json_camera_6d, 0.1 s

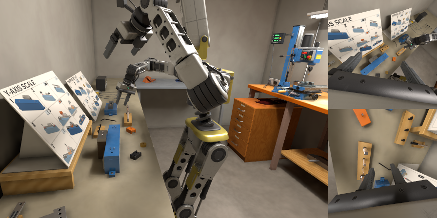R -260 -38 1153, -37 90 23, -74 -14 -66, 45. L -149 -198 661, -58 45 68, 62 -29 72, 110. Base. Camera 480, 5 -95 -32
{"right": {"position": [-0.260, -0.038, 1.153], "rotation": [0.560, 0.413, -0.718, -0.741, -0.137, -0.657], "gripper": 0.045}, "left": {"position": [-0.149, -0.198, 0.661], "rotation": [-0.523, -0.845, 0.111, 0.625, -0.291, 0.724], "gripper": 0.110}, "base": [0.000, 0.000, 0.000]}

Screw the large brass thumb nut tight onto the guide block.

{"right": {"position": [-0.227, -0.013, 1.100], "rotation": [0.682, 0.373, -0.629, -0.646, -0.095, -0.757], "gripper": 0.045}, "left": {"position": [-0.149, -0.198, 0.661], "rotation": [-0.523, -0.845, 0.111, 0.625, -0.292, 0.724], "gripper": 0.110}, "base": [0.000, 0.000, 0.000]}
